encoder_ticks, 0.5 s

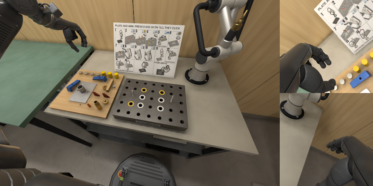R joints 64 112 -30 130 95 -71 38, 350 -415 246, 0 0 -100, 99 -17 0, 96, tips 15 -12 123, 21 106 124, 4 106 125, -13 107 122, -28 104 102. L joints 101 68 -65 88 82 -80 12, 560 413 243, 0 0 -100, -99 14 0, 33, tips 15 -23 124, 24 -70 125, 6 -71 125, -10 -40 66, -21 -39 59. Torso joints 181. Base. Head 12 44. Camera 152 17 494, 58 15 -80, 20 -98 -3
2777,3328,1702,3522,3130,1242,2479,96,15,-12,123,21,106,124,4,106,125,-13,107,122,-28,104,102,3195,2817,1311,3052,2980,1136,2179,33,15,-23,124,24,-70,125,6,-71,125,-10,-40,66,-21,-39,59,181,0,0,2048,2184,2548

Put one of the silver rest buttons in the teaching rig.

2785,3342,1680,3524,3128,1256,2471,96,15,-12,123,21,106,124,4,106,125,-13,107,122,-28,104,102,3058,2834,1321,2821,3069,1281,1870,34,15,-22,124,24,-71,125,6,-71,125,-9,-40,66,-21,-39,60,181,0,0,2048,2184,2548
